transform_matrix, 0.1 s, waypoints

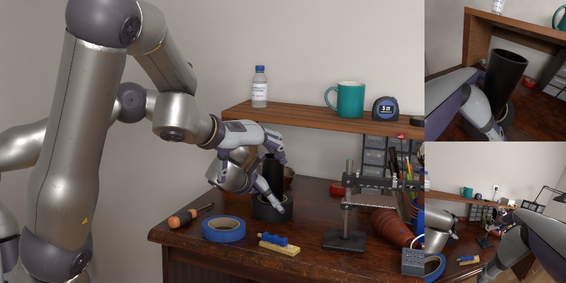R 458 -180 258, 46 26 -85, 87 -33 37, 106, tips 16 -12 136, 28 115 137, 5 116 138, -18 116 134. L 752 23 52, 70 -33 -63, -45 -89 -3, 106, tips 3 12 134, 30 -125 133, 5 -113 140, -17 -113 135. Camera -296 -995 617, 61 75 -27, 78 -63 0
right matrix: 0.182 0.870 0.459 0.458 0.908 -0.327 0.260 -0.180 0.377 0.369 -0.850 0.258; gripper: 0.106; thumb: 0.016 -0.012 0.136; index: 0.028 0.115 0.137; middle: 0.005 0.116 0.138; ring: -0.018 0.116 0.134
left matrix: 0.558 -0.446 0.700 0.752 -0.301 -0.894 -0.330 0.023 0.773 -0.027 -0.633 0.052; gripper: 0.106; thumb: 0.003 0.012 0.134; index: 0.030 -0.125 0.133; middle: 0.005 -0.113 0.140; ring: -0.017 -0.113 0.135

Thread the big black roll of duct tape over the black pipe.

left matrix: 0.560 -0.446 0.699 0.751 -0.302 -0.895 -0.329 0.022 0.772 -0.027 -0.635 0.050; gripper: 0.099; thumb: 0.009 0.008 0.134; index: 0.029 -0.125 0.133; middle: 0.005 -0.113 0.139; ring: -0.017 -0.113 0.134
